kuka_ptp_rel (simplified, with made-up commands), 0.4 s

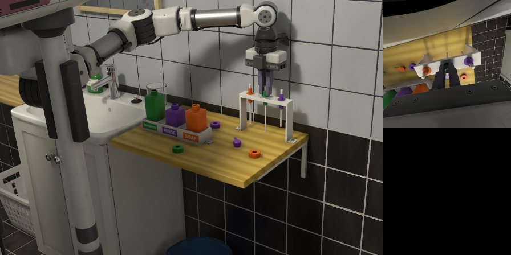R joints 4 102 91 72 78 93 117, 706 -402 861, 0 0 -100, -23 -97 0, 10. Torso joints 503. Base. Camera -685 -855 1363, 82 42 -39, 43 -90 -5

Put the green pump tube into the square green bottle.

PTP_REL {A1 1.67, A2 5.09, A3 -3.26, A4 -5.24, A5 -3.22, A6 5.93, A7 2.19}
GRIP(0.0)
